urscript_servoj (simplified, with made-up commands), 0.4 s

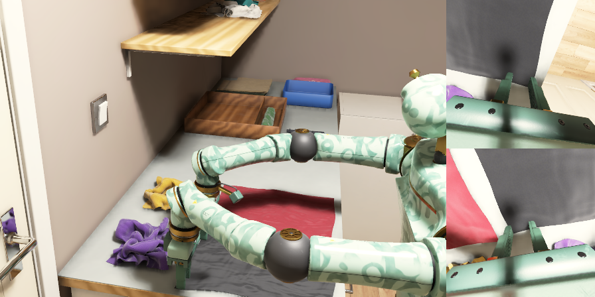R joints 102 14 -86 57 119 -109 80, 659 -113 14, 3 0 -100, 3 100 0, 31. L joints 105 9 -93 51 123 -104 73, 666 93 14, 3 0 -100, 2 100 0, 31. Torso joints 193. Base. Camera 428 983 740, 16 -91 -39, -98 -18 3
right: servoj([1.7730, 0.2442, -1.5040, 0.9986, 2.0802, -1.8950, 1.3895])
right: rq_move(182)
left: servoj([1.8250, 0.1587, -1.6174, 0.8863, 2.1450, -1.8233, 1.2823])
left: rq_move(183)
set_torso([0.193])
set_base([0.000, 0.000, 0.0000])

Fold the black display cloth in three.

right: servoj([1.7702, 0.2351, -1.5060, 0.9886, 2.0805, -1.8952, 1.3889])
right: rq_move(196)
left: servoj([1.8212, 0.1538, -1.6182, 0.8828, 2.1418, -1.8202, 1.2819])
left: rq_move(203)
